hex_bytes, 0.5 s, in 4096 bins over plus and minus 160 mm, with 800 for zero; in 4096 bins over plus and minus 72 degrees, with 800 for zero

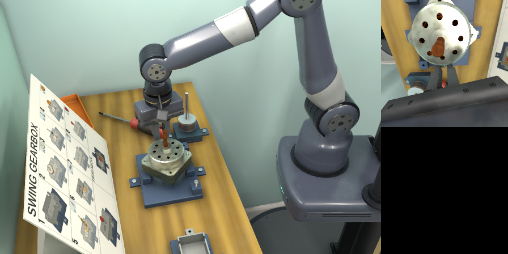R -83 707 818, 1 100 1, -89 1 -45, 13. Base. Camera 791, -1 63 77, 100 1 0

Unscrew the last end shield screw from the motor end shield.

8047D47FE7F8800B62F0F800800800
